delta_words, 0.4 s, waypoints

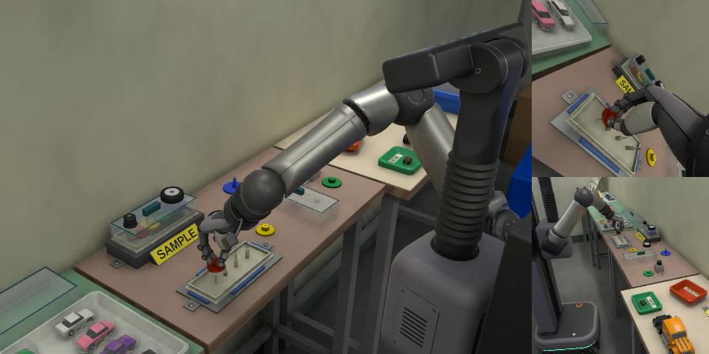R -83 651 849, 0 100 0, -81 0 59, 7, tips 13 28 104, 20 48 105, 6 48 105, -8 36 47. Base. Camera 712, 1 49 87, 100 -1 0

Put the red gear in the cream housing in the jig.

R down 10 near 4 tipaway 0 close 7t501513496i499495498m499494497r500499501 B500500500
